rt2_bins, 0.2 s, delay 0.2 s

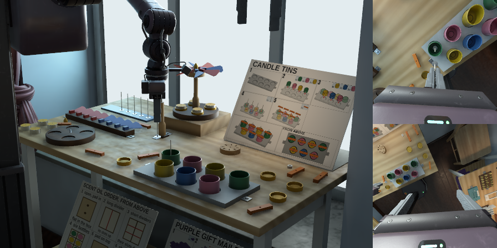R 393 -473 494, 0 0 -100, 0 -100 0, 110. L 353 -40 161, 0 1 -100, -42 -91 0, 2. Base. Camera -346 -1497 665, 46 83 -31, 88 -48 0

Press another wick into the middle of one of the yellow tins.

0 128 128 128 128 128 128 0 123 106 115 128 128 128 255 128 128 128
